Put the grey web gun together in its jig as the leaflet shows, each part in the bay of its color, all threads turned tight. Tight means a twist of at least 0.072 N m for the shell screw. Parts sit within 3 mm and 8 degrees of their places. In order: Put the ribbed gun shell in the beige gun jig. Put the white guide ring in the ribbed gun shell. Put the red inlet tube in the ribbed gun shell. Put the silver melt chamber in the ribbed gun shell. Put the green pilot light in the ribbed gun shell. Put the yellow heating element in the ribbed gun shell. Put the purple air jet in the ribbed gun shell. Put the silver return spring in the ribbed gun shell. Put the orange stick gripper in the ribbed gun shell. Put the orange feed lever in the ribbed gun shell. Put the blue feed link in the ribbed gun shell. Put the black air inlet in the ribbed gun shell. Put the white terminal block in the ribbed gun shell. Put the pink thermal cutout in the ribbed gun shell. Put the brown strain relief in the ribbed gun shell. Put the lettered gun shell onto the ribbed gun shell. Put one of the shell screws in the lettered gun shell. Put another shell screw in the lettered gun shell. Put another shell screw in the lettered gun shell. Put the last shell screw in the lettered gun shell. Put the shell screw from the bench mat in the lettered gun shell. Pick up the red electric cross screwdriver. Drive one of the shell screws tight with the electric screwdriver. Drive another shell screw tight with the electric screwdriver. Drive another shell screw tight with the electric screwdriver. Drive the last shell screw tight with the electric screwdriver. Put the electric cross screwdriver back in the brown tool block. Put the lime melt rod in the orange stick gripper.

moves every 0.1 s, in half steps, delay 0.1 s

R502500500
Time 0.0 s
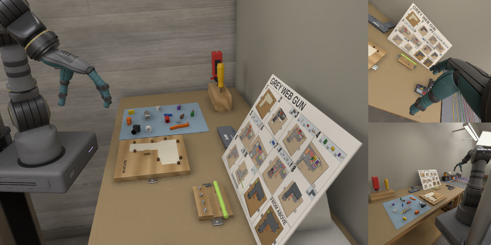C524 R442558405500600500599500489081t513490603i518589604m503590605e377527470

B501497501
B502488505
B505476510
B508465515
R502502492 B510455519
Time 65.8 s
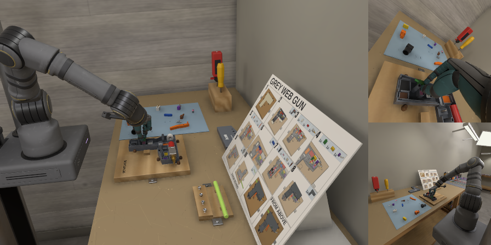C524 R456623488492598516541488590000t513529604i514547605m506537557e386538457

R500476500t500503499i501496499e490494504
hold
hold
R502498500m500500501
hold
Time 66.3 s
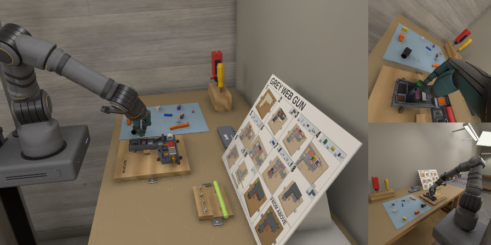C524 R456619489492598516541489591000t513530604i514547606m506537557e384537459

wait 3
R502500500
hold
hold
R513490522498502504500
R525478545498504510500
R540472577497508518500
R551476599495510526500
R559488614495512528500
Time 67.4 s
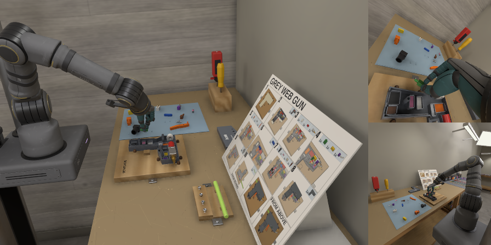C524 R459616495488598515543492590000t513530604i514547606m506537557e387536461

R561502618495512530500
R557516610495512528500
R549528597497512524500
R536536571498510516500
R521542543498506510500i500495498
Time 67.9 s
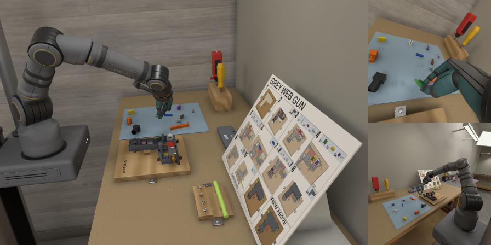C524 R470616517468594513551505586000t513530604i514547606m506537557e404542468

R511544520t499504499i500494498
R504546506t499503499i500496498
R502546500i501496499
R500544500
R498532500
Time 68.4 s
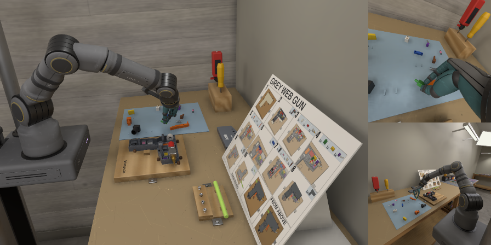C524 R473625523464592514553508585000t513530604i514546605m506537557e412547469

hold
R500504498
hold
hold
hold
R500508500
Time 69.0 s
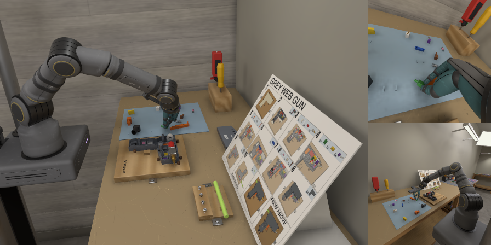C524 R473630523465593514553508585000t513530604i514546606m506537557e413549469

R500514500
R498514498
hold
R500504498
hold
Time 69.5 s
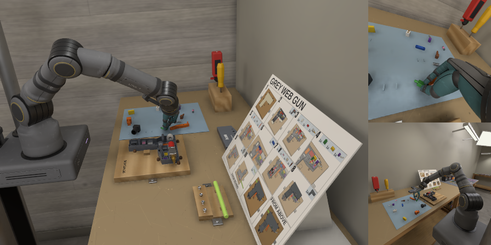C524 R473631523465593514553508585000t513530604i514546605m506537557e413550469

Rt501503500
hold
Rt500502499i500498499
Rt499501499i500501500
Rt500500499
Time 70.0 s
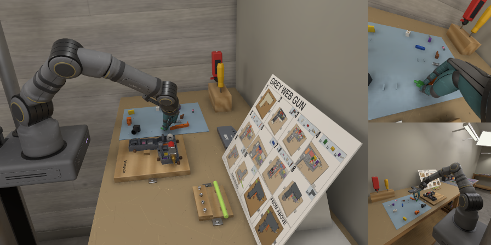C524 R473631523465593514553508585000t513528605i514545605m506537557e414550469

Rt500499499i500502500
Rt500498500i500503500
Rt499497500i499505500
Rt500497500i499506501
Rt500499500i499506501
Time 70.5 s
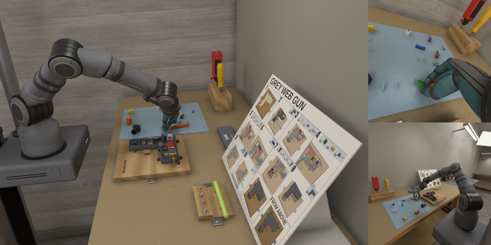C524 R473631523465593514553508585003t513526604i514547605m506537557e414550469

R500494498t500501500i499505501
R500482498
R500472500
R500468500i500501500m500500502
R500464500
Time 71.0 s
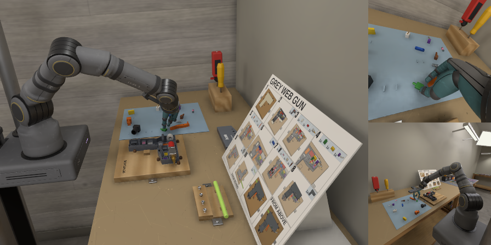C524 R473629523465593514553508585007t513526604i513554606m506537557e413549469

R500454500t500499501
R500448500m500500502
R500446500t500499500
R500456500i500499500
Rm499500502
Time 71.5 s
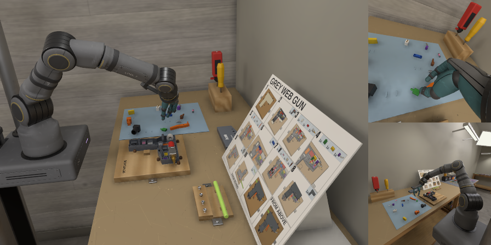C524 R473619523465593514553508585008t513525605i513554606m506537560e409545470

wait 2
Rm500500501
hold
R500500498502504500500t500497500i499503499
R500500498504522502500t500495500i499506499
R498500496506546504500
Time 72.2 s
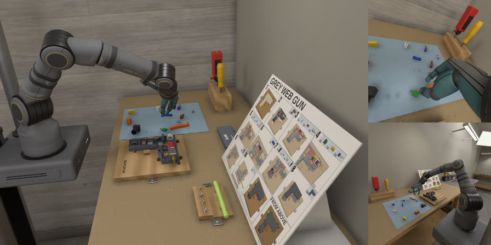C524 R473617523465592514554507584009t513523604i513554605m505536562e408544471

R496500496508574506500
R494502496510594506500
R492502496512608506500
R490504494514612504500
R490504494516614502500
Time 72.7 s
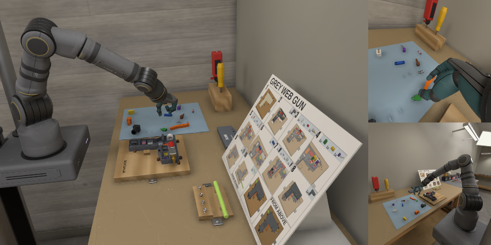C524 R472617524475590536588506548015t513520604i512559605m505536562e397536473

R490506494516614498500
R488508494514616498500e447478534
R486508494512616496500e465484535
R486506498512616494500e491492534
R488504502512614490500
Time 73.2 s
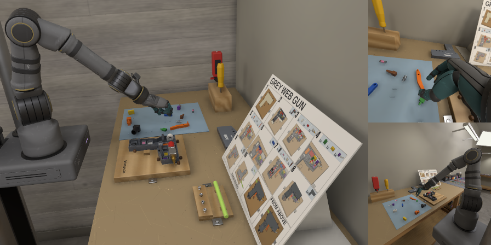C524 R471618523519584551592504460015t513520604i512559605m505536562e384529481

R488502504510614488500
R488504506506614486500
R488504506504616486500
R490508510500616486500
R492508512498616486500
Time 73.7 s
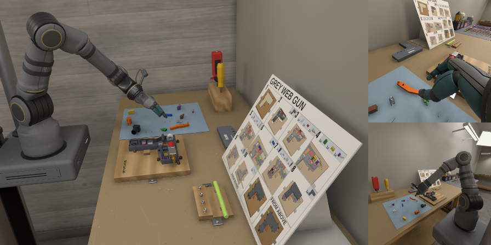C524 R470618523556578527540503409015t513520604i512559605m505536562e397533484

R492510512494612486500e610592579
R494516510494600488500e588590580
R496526508492584490500e560576578
R498538504494556494500e538556563
R500546502496530496500
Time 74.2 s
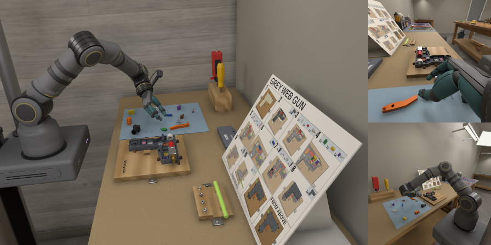C524 R469621524564572473461500408015t513520604i512559605m505536562e418550499

R500536500
hold
hold
hold
hold
R500512498
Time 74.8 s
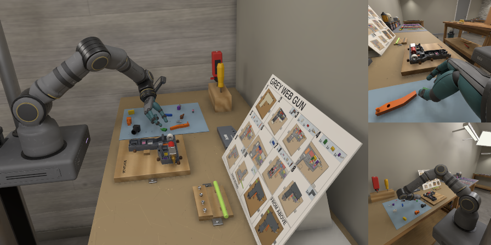C524 R469627524562571467453499412015t513520604i512559605m505536562e421555504

R500526498502500500500
R500534498
R500534498
R500522498
R500512498
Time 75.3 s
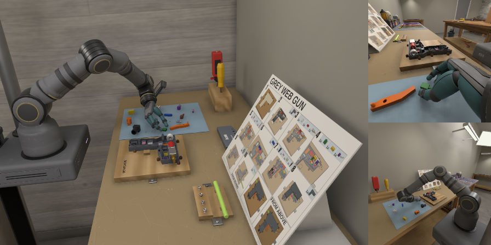C524 R469632524562571467453500411015t513520604i512559605m505536562e423557505

hold
hold
Rt499504500i500497500
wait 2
Rt499505500i500496500
hold
Rt499504500i500496500
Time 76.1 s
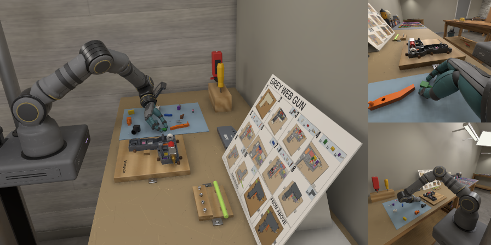C524 R469633524563571467453500411011t514523605i513558605m505536562e423558505

Rt499505500i500495500
Rt499505500i500495500
R502502498t499505500i500494500
Rt499506500i500493500
Rt499506499i500492499
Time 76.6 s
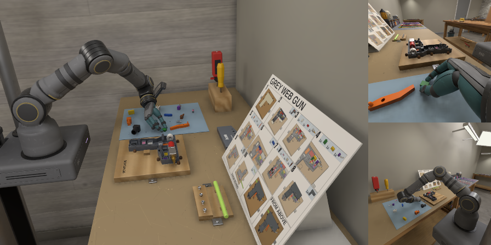C524 R469633524563571467453500412005t513528605i513555606m505536562e423558505

Rt500504499i501494499
Rt500505498i501492497m500500499
Rt500506498i501490497m500500497
Rt500507498i501490497
Rm500500497
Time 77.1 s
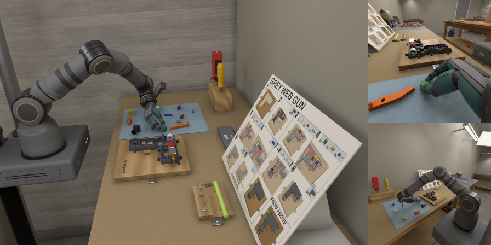C524 R469633524562571467453500412002t513530605i513553606m505537561e423558505

Rm500500497
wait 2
R502478500m500500498
R502450500
R502424498t500506498i501492498
R500412498500498502500i501493498e462448493
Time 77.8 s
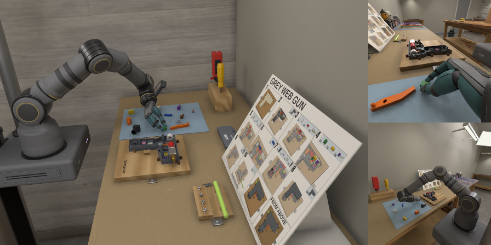C524 R469630524562571467453500411002t513530605i513552606m505537556e422556504

R502416498504488512500m500500501e456442485
R502428496511476524500
R504452494515464540500
R506474494517454552500
R508490496516448558500
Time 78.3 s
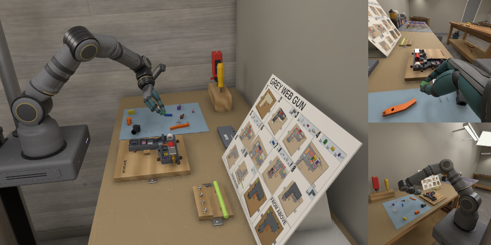C524 R469615524557579477463500407002t513529605i513552606m505537557e414545500

R510494496512446560500
R510496498506446562500
R510496498502446562500
R510498500498446562500
R510500500492446562500
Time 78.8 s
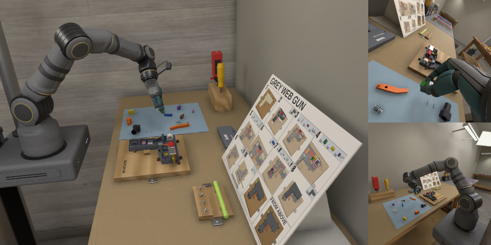C524 R469614525522598499501499400002t513529605i513552606m505537557e412543492

R510500502488444560500
R510502504482444561500
R508502504478446559500
R508502506474446557500e521532551
R506502508469446553500e510524568
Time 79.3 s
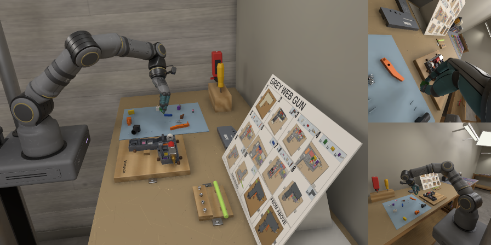C524 R470614525479597490540499408002t513529605i513552606m505537557e418549494

R504502510465446551500e502520572
R504506508463448545500e500522570
R502512506463454539500e498520564
R502522504471464529500e495518552
R500534502481476519500
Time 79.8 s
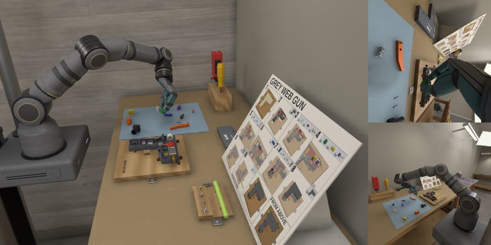C524 R470614526456579456571500429002t513529605i513552606m505537557e420554507

R502542500
R500546500t502507498
R500548498
R500548498
R500546498
